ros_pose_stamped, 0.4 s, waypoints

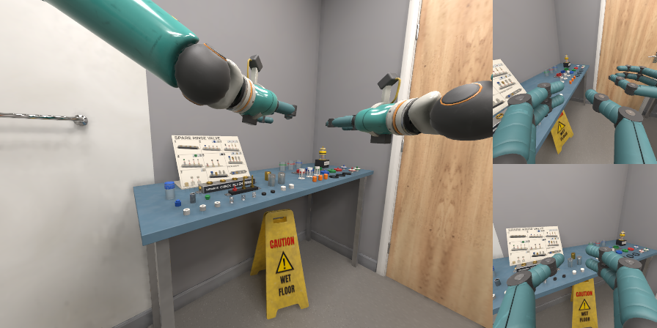R 694 -108 284, 91 41 4, 41 -91 5, 32, tips 0 -25 146, 12 24 147, -12 24 147. L 633 49 301, 92 -37 -10, -38 -92 -7, 31, tips 0 25 145, 12 -24 147, -12 -24 147. Base. Camera 197 23 240, 96 24 -14, 24 -97 0
right_pose: {position: {x: 0.6942, y: -0.1075, z: 0.2841}, orientation: {x: -0.675, y: -0.161, z: -0.707, w: 0.135}}
right_gripper: {position: 0.0317}
right_thumb: {thumb_x: 0.0000, thumb_y: -0.0249, thumb_z: 0.1456}
right_index: {index_x: 0.0115, index_y: 0.0240, index_z: 0.1469}
right_middle: {middle_x: -0.0115, middle_y: 0.0238, middle_z: 0.1468}
left_pose: {position: {x: 0.6326, y: 0.0490, z: 0.3009}, orientation: {x: 0.723, y: -0.167, z: 0.662, w: 0.104}}
left_gripper: {position: 0.0313}
left_thumb: {thumb_x: 0.0000, thumb_y: 0.0245, thumb_z: 0.1454}
left_index: {index_x: 0.0115, index_y: -0.0241, index_z: 0.1467}
left_middle: {middle_x: -0.0115, middle_y: -0.0238, middle_z: 0.1466}
base: {forward: 0.0000, left: 0.0000, turn_left: 0.000}

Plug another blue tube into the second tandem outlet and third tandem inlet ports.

right_pose: {position: {x: 0.6948, y: -0.1084, z: 0.2838}, orientation: {x: -0.675, y: -0.160, z: -0.707, w: 0.135}}
right_gripper: {position: 0.0315}
right_thumb: {thumb_x: 0.0000, thumb_y: -0.0248, thumb_z: 0.1456}
right_index: {index_x: 0.0115, index_y: 0.0240, index_z: 0.1470}
right_middle: {middle_x: -0.0115, middle_y: 0.0237, middle_z: 0.1469}
left_pose: {position: {x: 0.6331, y: 0.0481, z: 0.3009}, orientation: {x: 0.723, y: -0.168, z: 0.662, w: 0.104}}
left_gripper: {position: 0.0310}
left_thumb: {thumb_x: 0.0000, thumb_y: 0.0253, thumb_z: 0.1455}
left_index: {index_x: 0.0115, index_y: -0.0237, index_z: 0.1466}
left_middle: {middle_x: -0.0115, middle_y: -0.0238, middle_z: 0.1469}
base: {forward: 0.0962, left: -0.0403, turn_left: -0.141}
